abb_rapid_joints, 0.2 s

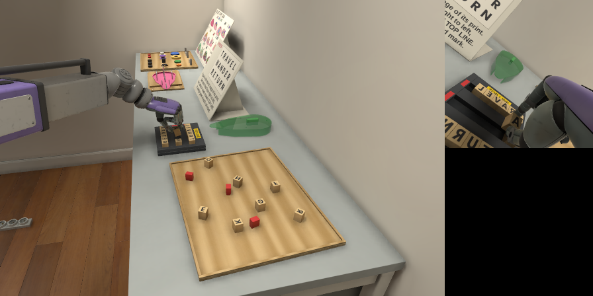R joints -38 79 181 -49 -58 78, 708 365 893, 20 -6 -98, 92 -34 21, 0, tips 15 33 122, 16 64 122, 7 32 73, -8 29 66, -17 31 58. Torso joints 696. Base. Camera 329 -473 1385, 47 70 -53, 83 -55 1
MoveAbsJ [-38.1,78.7,181.2,-48.8,-58.4,78.0], vmax, fine, tool0;
g_MoveTo 0.0;
Set_thumb [15.1,33.1,122.1];
Set_index [15.9,63.7,122.5];
Set_middle [7.1,32.5,73.2];
Set_ring [-7.9,29.1,66.2];
Set_little [-17.0,31.2,58.4];
Set_torso [696.3];
Set_base [0.0,0.0,0.0];

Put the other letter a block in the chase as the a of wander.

MoveAbsJ [-38.0,78.4,183.1,-48.3,-58.3,77.8], vmax, fine, tool0;
Set_thumb [16.1,41.2,119.8];
Set_index [16.7,57.1,121.7];
Set_middle [7.0,32.4,73.4];
Set_ring [-8.1,29.1,64.6];
Set_little [-16.5,31.3,59.2];
